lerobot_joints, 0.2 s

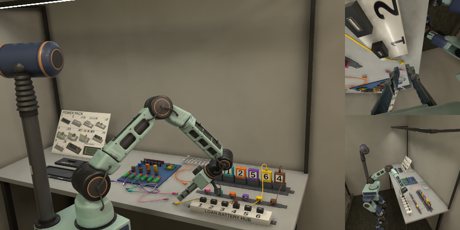R joints 13 49 -20 93 46 82 22, 463 -55 905, -15 69 -71, -98 -21 0, 23. Torso joints 359. Base. Camera -607 -933 1644, 74 63 -26, 64 -77 -6
{"j1.pos": 13.5, "j2.pos": 49.3, "j3.pos": -19.8, "j4.pos": 93.3, "j5.pos": 46.2, "j6.pos": 82.1, "j7.pos": 21.5, "grip.pos": 17, "t1.pos": 358.9, "forward.pos": 0.0, "left.pos": 0.0, "turn_left.pos": 0.0}

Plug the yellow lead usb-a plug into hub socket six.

{"j1.pos": 13.8, "j2.pos": 52.6, "j3.pos": -18.8, "j4.pos": 93.4, "j5.pos": 48.7, "j6.pos": 82.9, "j7.pos": 19.3, "grip.pos": 17, "t1.pos": 358.8, "forward.pos": 0.0, "left.pos": -0.1, "turn_left.pos": 0.0}
